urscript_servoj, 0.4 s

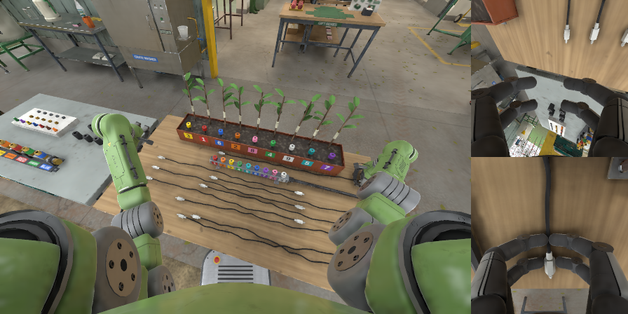R joints 48 40 30 13 30 -98 -4, 466 -628 798, 1 -1 -100, 97 -25 1, 0, tips 19 -9 131, 18 7 131, -18 16 130, -18 -16 130. L joints 26 -14 83 47 29 -97 -13, 586 443 980, 51 25 -82, -84 35 -41, 34, tips 18 25 130, 18 -25 131, -18 -25 131, -18 25 131. Torso joints 695. Base. Head 0 55. Camera 104 0 1531, 57 0 -82, 0 -100 0
servoj([0.8441, 0.6910, 0.5163, 0.2310, 0.5266, -1.7132, -0.0696]) # right
rq_move(255) # right
set_thumb([0.019, -0.009, 0.131]) # right
set_index([0.018, 0.007, 0.131]) # right
set_middle([-0.018, 0.016, 0.130]) # right
set_ring([-0.018, -0.016, 0.130]) # right
servoj([0.4520, -0.2520, 1.4425, 0.8256, 0.5144, -1.6958, -0.2323]) # left
rq_move(186) # left
set_thumb([0.018, 0.025, 0.130]) # left
set_index([0.018, -0.025, 0.131]) # left
set_middle([-0.018, -0.025, 0.131]) # left
set_ring([-0.018, 0.025, 0.131]) # left
set_torso([0.695])
set_base([0.000, 0.000, 0.0000])
set_head([0.0012, 0.9583])

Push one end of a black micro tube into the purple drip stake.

servoj([0.8435, 0.6896, 0.5078, 0.2309, 0.5207, -1.7068, -0.0709]) # right
set_thumb([0.019, 0.013, 0.111]) # right
set_index([0.018, -0.025, 0.100]) # right
set_middle([-0.018, -0.017, 0.103]) # right
set_ring([-0.018, 0.017, 0.103]) # right
servoj([0.4511, -0.2516, 1.4431, 0.8254, 0.5141, -1.6969, -0.2311]) # left
set_base([0.000, 0.000, -0.0001])
